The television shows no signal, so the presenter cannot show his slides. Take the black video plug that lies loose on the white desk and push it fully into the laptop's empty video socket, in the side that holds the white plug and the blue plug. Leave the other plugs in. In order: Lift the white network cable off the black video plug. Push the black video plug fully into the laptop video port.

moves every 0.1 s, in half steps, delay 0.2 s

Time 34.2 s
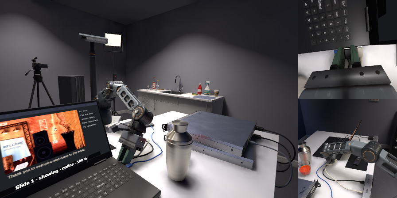C510 R476589378464583458425500566019e449525468

R494502493
R497502497
R500502500
R501502503
R503502503
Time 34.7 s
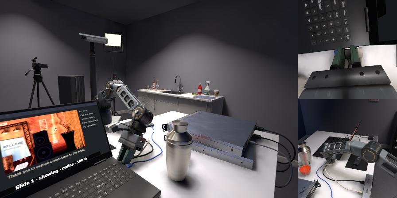C510 R476589378464583458425500566019e449525468

hold
R499502502
R501502503
R503502503
R505500504
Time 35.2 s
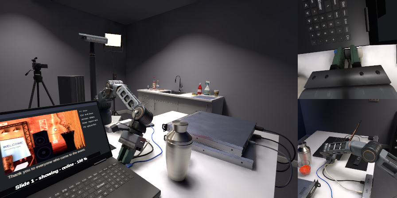C510 R476589378464583458425500566019e449525468

R506500507
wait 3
R505500504
R504500501500500500510
R502500501500498500506
R502500501
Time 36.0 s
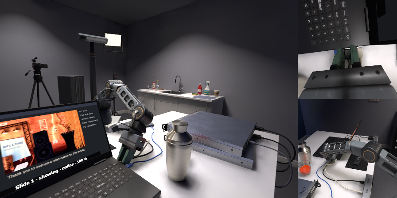C510 R476589378464583458425501566019e450525468

hold
R502498501500500500500
R504496501
R504492501
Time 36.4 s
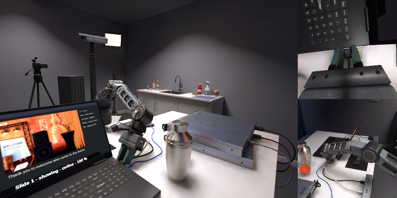C510 R476589378464583458424500566025e450525468

R505482504
R506472507500500500540
R510462514500500500540
R512454519500500500540
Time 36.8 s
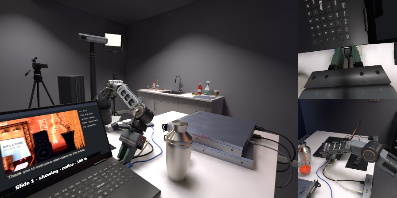C510 R477586379463583458425500566025e450524469

R513440528500500500540
R515432533500500500540
R516430536500500500540
R515436533500500500540
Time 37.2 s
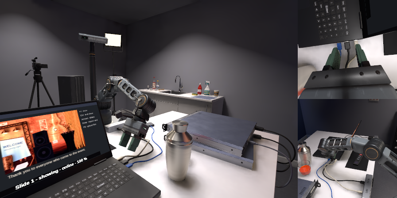C510 R480575384463583458425500566048e449519472

R510452525500500500532
R506468517
R504486508
R501496503
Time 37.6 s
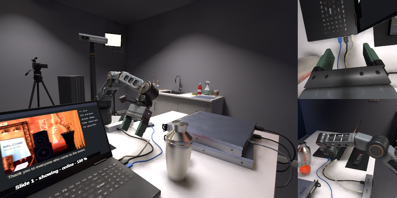C510 R483562390464583457424500566084e449512478

hold
hold
hold
hold
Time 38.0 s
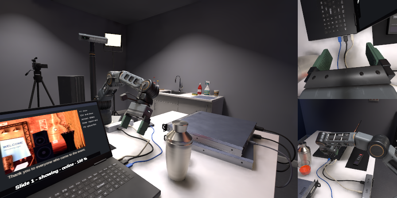C510 R483561391463583458425500566094e449511479

hold
hold
hold
hold
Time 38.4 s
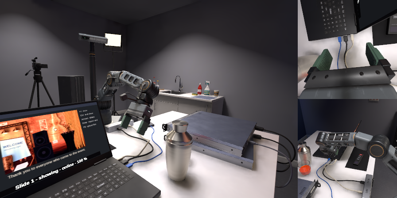C510 R483561391463583458425500566094e449511479

done
